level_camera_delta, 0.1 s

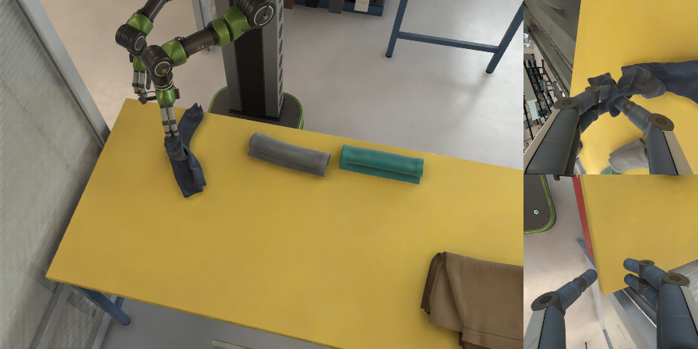R -476 1457 1147, -9 91 -40, -22 -41 -89, 34, tips 0 -26 145, 12 25 146, -12 25 147. L -328 1328 873, 10 70 -71, -10 71 69, 0, tips 0 10 145, 12 -5 147, -12 -5 147. Base. Camera 2328, -3 88 47, 100 3 0

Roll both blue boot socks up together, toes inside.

R500500500500500500499t500501500i500499500m500500500 L494516523504506500500t500483492i500513494m500514494 B500500500
